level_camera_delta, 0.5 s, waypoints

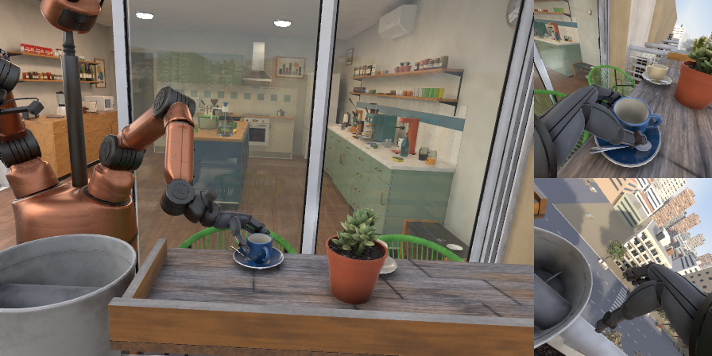R -542 190 648, 0 100 0, 1 0 -100, 81, tips 13 -10 103, 18 89 104, 3 90 105, -11 90 102. L -5 361 777, 64 58 -50, -63 1 -78, 67, tips 13 0 105, 18 -80 105, 3 -79 105, -11 -77 103. Camera 408, 1 25 97, 100 -5 0

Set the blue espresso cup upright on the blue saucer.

R500500500 L492476506500500500514t500511499i500492500m500490500r500488500
